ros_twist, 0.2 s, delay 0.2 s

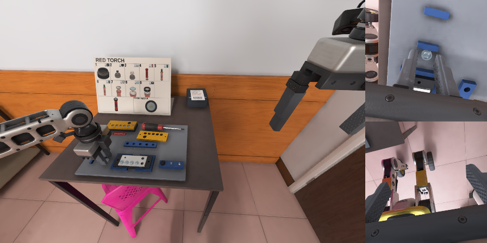R 301 -205 314, 0 0 -100, 0 -100 0, 110. L 386 311 35, 0 0 -100, 100 0 0, 24. Base. Camera 124 5 461, 75 5 -66, 6 -100 0

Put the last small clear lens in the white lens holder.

right_twist: {linear: {x: 0.000, y: 0.000, z: 0.000}, angular: {x: 0.00, y: 0.00, z: 0.00}}
right_gripper: {position: 0.110}
left_twist: {linear: {x: 0.000, y: 0.000, z: 0.000}, angular: {x: 0.00, y: 0.00, z: 0.00}}
left_gripper: {position: 0.024}
cmd_vel: {linear: {x: 0.000, y: 0.000}, angular: {z: 0.00}}
